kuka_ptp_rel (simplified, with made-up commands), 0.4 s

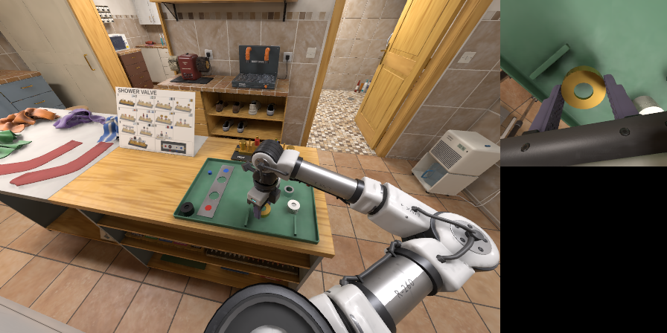R joints 57 91 -79 135 -81 97 10, 573 61 904, 1 0 -100, 93 -37 0, 52. Torso joints 582. Base. Camera 251 21 1381, 72 19 -67, 25 -97 0

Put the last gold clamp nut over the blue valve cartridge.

PTP_REL {A1 -6.97, A2 4.89, A3 0.45, A4 -19.04, A5 2.05, A6 1.02, A7 -50.84}
GRIP(42.4)
